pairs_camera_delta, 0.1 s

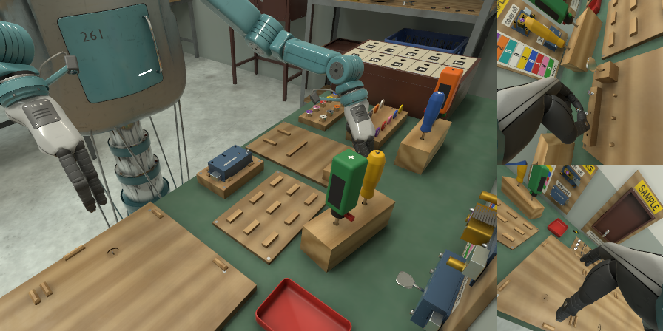R -264 25 490, 3 79 61, 67 44 -60, 96, tips 15 -12 123, 21 106 124, 4 106 125. L 290 -23 787, 29 73 61, -12 -61 78, 0, tips 18 -37 106, 19 -53 107, 7 -44 65. Base. Camera 1317, -3 -79 -61

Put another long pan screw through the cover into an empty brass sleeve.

R: position x=+0 y=+0 z=+0 | L: position x=-18 y=-21 z=-15 rotation rx=-0.5 ry=+0.0 rz=+0.1 thumb thumb_x=+0 thumb_y=-1 thumb_z=+0 index index_x=+0 index_y=+2 index_z=+0 middle middle_x=+0 middle_y=+0 middle_z=+2 | base forward=+0 left=+0 turn_left=+0.0
